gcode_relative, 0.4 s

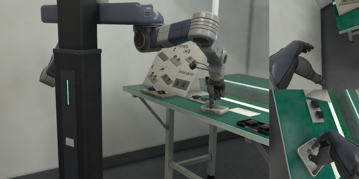R 317 -393 29, -16 -6 -98, 92 35 -17, 8, tips 15 30 124, 16 63 125, 6 44 69, -10 41 63, -22 39 58. L 376 418 140, 0 0 -100, -100 0 0, 96, tips 15 12 123, 21 -106 124, 4 -106 125, -13 -107 122, -28 -104 102. Base. Camera -1082 -975 411, 79 57 -21, 58 -81 0

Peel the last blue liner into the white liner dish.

T1 G91 G1 X7.5 Y20.1 Z20.1 A0.2 B-0.4 C-1.2 S8.3
T1 M100 (middle) 0.1 0.0 2.5
T1 M100 (ring) 0.0 0.1 1.4
